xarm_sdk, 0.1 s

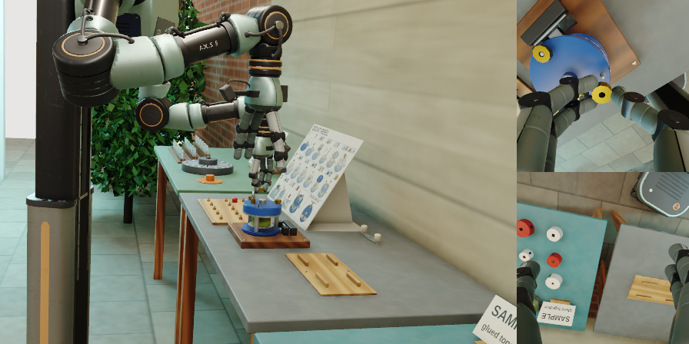R 383 -371 349, 3 0 -100, -50 87 -1, 126, tips 0 -75 146, 12 74 147, -12 74 147. L 372 257 168, 0 0 -100, -41 -91 0, 12, tips 0 16 145, 12 -13 146, -12 -13 146. Base. Camera 407 -1477 519, -2 98 -18, 100 4 7
right.set_servo_cartesian([383.4, -370.6, 348.9, -179.4, 1.3, -149.9])
right.set_gripper_position(850)
right.move_thumb(0.0, -74.9, 145.6)
right.move_index(11.5, 73.7, 146.7)
right.move_middle(-11.5, 73.7, 146.7)
left.set_servo_cartesian([371.8, 256.8, 168.4, 180.0, 0.1, -24.4])
left.set_gripper_position(80)
left.move_thumb(0.0, 16.1, 145.0)
left.move_index(11.5, -13.0, 146.1)
left.move_middle(-11.5, -12.7, 146.1)
base.move(0.0, 0.0, 0.0)

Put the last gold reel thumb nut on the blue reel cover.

right.set_servo_cartesian([383.6, -370.9, 348.8, -179.4, 1.4, -149.9])
right.move_index(11.5, 73.6, 146.8)
right.move_middle(-11.5, 73.6, 146.8)
left.set_servo_cartesian([371.4, 255.6, 148.8, 179.4, -0.2, -24.4])
left.set_gripper_position(0)
left.move_thumb(0.0, 9.9, 142.8)
left.move_index(11.5, -8.4, 144.3)
left.move_middle(-11.5, -8.1, 144.3)
